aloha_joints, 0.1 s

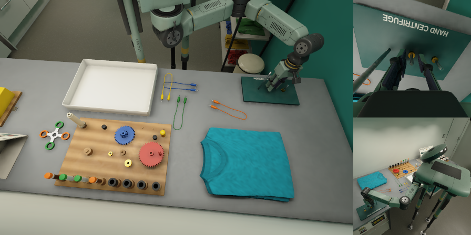R joints -99 97 88 90 84 92 20, 555 451 50, 0 1 -100, 19 98 1, 29. Torso joints 619. Base. Camera 875 -183 720, -42 14 -90, 33 95 0
[-1.732, 1.688, 1.538, 1.572, 1.460, 1.597, 0.351, 0.25, 0.619, 0.000, 0.000, 0.000]

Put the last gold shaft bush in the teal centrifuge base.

[-1.723, 1.757, 1.477, 1.535, 1.394, 1.665, 0.365, 0.25, 0.619, 0.000, 0.000, 0.000]
